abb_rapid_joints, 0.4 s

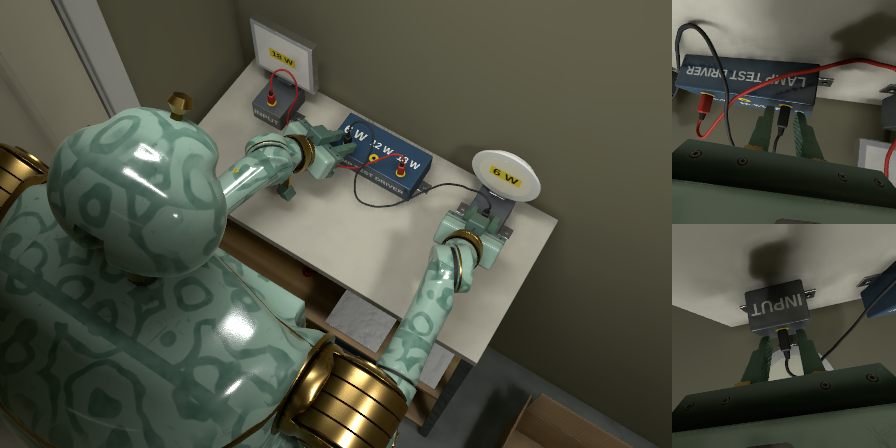R joints 5 2 -4 92 11 -47 16, 539 -226 930, 82 2 -57, -3 100 1, 33. L joints 9 -4 -16 86 12 -46 10, 539 78 930, 78 -25 -58, 30 95 0, 26. Torso joints 482. Base. Camera -103 -314 2166, 36 23 -91, 54 -84 0
T_ROB_R: MoveAbsJ [5.2,1.7,-3.8,92.1,11.5,-46.7,15.8], vmax, fine, tool0;
T_ROB_R: g_MoveTo 32.7;
T_ROB_L: MoveAbsJ [9.2,-4.5,-15.6,86.3,11.8,-46.4,9.6], vmax, fine, tool0;
T_ROB_L: g_MoveTo 26.4;
Set_torso [482.0];
Set_base [0.0,0.0,0.0];

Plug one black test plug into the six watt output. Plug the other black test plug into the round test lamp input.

T_ROB_R: MoveAbsJ [4.9,1.7,-3.7,92.7,11.6,-47.0,15.8], vmax, fine, tool0;
T_ROB_R: g_MoveTo 44.8;
T_ROB_L: MoveAbsJ [8.7,-4.5,-15.6,87.2,11.8,-46.9,9.7], vmax, fine, tool0;
T_ROB_L: g_MoveTo 44.6;
Set_base [-0.1,0.0,0.0];
